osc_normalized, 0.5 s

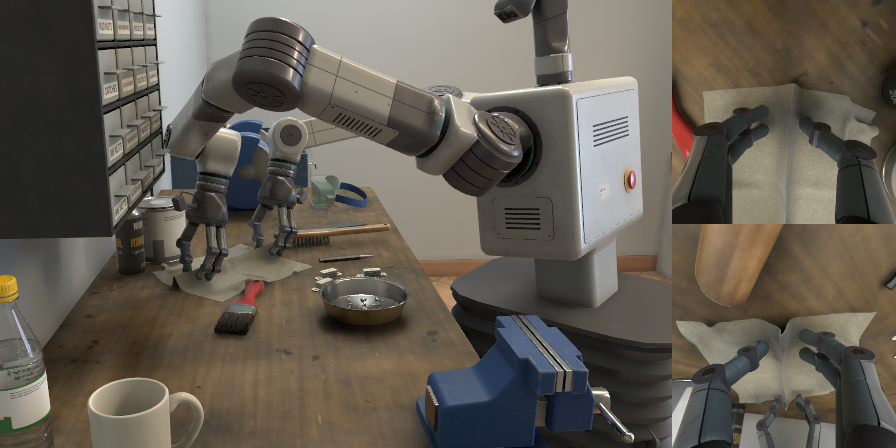R 547 250 28, -6 33 -94, -100 -1 6, 33, tips 0 -25 145, 12 24 147, -12 25 147. L 545 441 28, -5 33 -94, 100 1 -5, 33, tips 0 25 145, 12 -24 146, -12 -25 147. Camera -420 1184 453, 62 -74 -27, -77 -64 1

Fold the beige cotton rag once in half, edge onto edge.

[-0.001, -0.004, -0.060, -0.004, 0.099, 0.004, 0.64, 0.000, 0.032, 0.000, 0.000, -0.032, 0.000, 0.000, -0.033, -0.002, -0.006, -0.007, -0.062, -0.110, 0.082, 0.027, 0.63, 0.000, -0.026, 0.000, 0.000, 0.036, -0.004, 0.000, 0.032, 0.000]
